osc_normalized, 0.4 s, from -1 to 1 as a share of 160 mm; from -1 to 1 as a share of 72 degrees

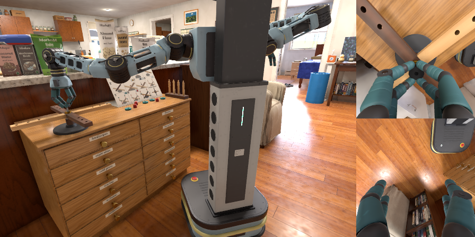R 322 -426 932, 0 0 -100, 0 100 0, 112, tips 19 -66 131, 19 66 131, -19 66 131, -19 -66 131. L 125 765 814, 0 0 -100, -10 -100 0, 2, tips 20 8 130, 19 -9 130, -19 -8 130, -19 9 130. Base. Camera -847 417 1036, 92 -19 -34, -21 -98 -3

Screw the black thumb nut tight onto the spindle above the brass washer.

[0.000, 0.000, 0.000, 0.000, 0.000, 0.000, -1.00, 0.000, 0.000, 0.000, 0.000, 0.000, 0.000, 0.000, 0.000, 0.000, 0.000, 0.000, 0.000, 0.003, 0.004, -0.008, 0.000, 0.000, 0.000, 0.94, 0.000, 0.000, 0.000, 0.000, 0.000, 0.000, 0.000, 0.000, 0.000, 0.000, 0.000, 0.000, 0.000, 0.000, 0.000]
